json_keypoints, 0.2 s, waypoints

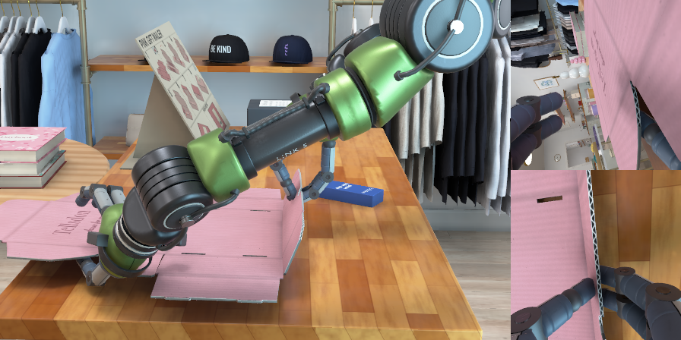R 358 -2 74, 19 0 -98, -98 0 -19, 0, tips 0 -7 144, 12 7 146, -12 7 145. L 639 159 64, 59 -78 -18, 10 30 -95, 61, tips 0 40 145, 12 -38 146, -12 -38 147. Base. Camera 370 1125 422, 4 -96 -27, -100 -5 0
{"right": {"points": [335.6, -1.6, 191.8, 368.1, -1.6, 75.9, 348.5, -1.5, 72.1], "thumb": [0.0, -7.2, 144.2], "index": [11.5, 6.8, 146.3], "middle": [-11.5, 6.8, 145.5]}, "left": {"points": [568.2, 253.3, 86.4, 643.4, 171.2, 26.1, 635.3, 147.2, 102.8], "thumb": [0.0, 39.7, 145.5], "index": [11.5, -38.2, 146.5], "middle": [-11.5, -38.2, 146.6]}, "base": [0.0, 0.0, 0.000]}

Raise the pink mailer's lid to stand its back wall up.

{"right": {"points": [332.3, -1.8, 174.2, 365.6, -1.4, 58.5, 346.0, -1.3, 54.6], "thumb": [0.0, 14.2, 132.7], "index": [11.5, -11.9, 136.6], "middle": [-11.5, -9.3, 137.4]}, "left": {"points": [567.6, 253.3, 85.8, 643.0, 171.1, 26.5, 635.4, 147.8, 101.3], "thumb": [0.0, 38.9, 145.4], "index": [11.5, -37.9, 146.5], "middle": [-11.5, -38.1, 146.2]}, "base": [-0.2, -0.3, 0.000]}
